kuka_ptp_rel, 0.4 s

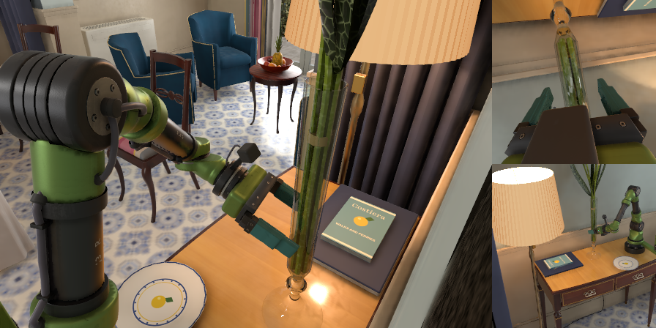R joints -20 11 4 123 -95 98 -75, 343 -64 231, 19 -89 -41, 98 21 1, 88. Camera -35 -239 626, 67 50 -55, 61 -79 1

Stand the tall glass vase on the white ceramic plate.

PTP_REL {A1 2.73, A2 -0.26, A3 -1.92, A4 1.07, A5 -0.87, A6 -4.63, A7 1.25}
GRIP(79.9)
